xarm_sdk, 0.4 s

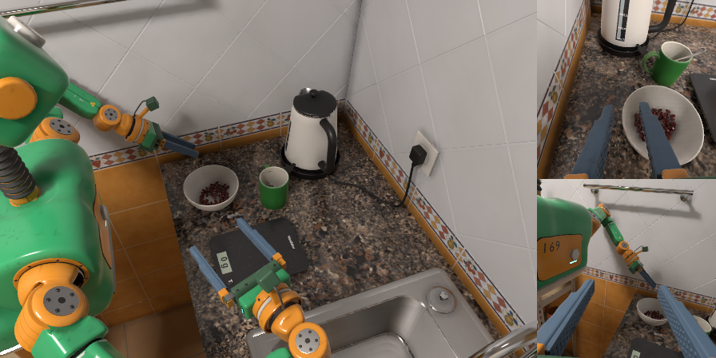R 316 -103 325, -30 95 -7, 95 30 3, 80. L 334 331 137, 79 -10 -61, 4 -98 20, 32. Camera 268 -499 895, 22 64 -74, 94 -33 -1
right.set_servo_cartesian([316.1, -103.4, 324.5, 156.5, -85.7, 131.0])
right.set_gripper_position(850)
left.set_servo_cartesian([333.8, 331.5, 136.7, 161.7, -49.9, 16.4])
left.set_gripper_position(340)

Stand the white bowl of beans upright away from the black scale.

right.set_servo_cartesian([316.5, -102.9, 324.6, 156.1, -85.7, 131.3])
left.set_servo_cartesian([333.5, 332.3, 138.7, 161.3, -50.2, 16.4])
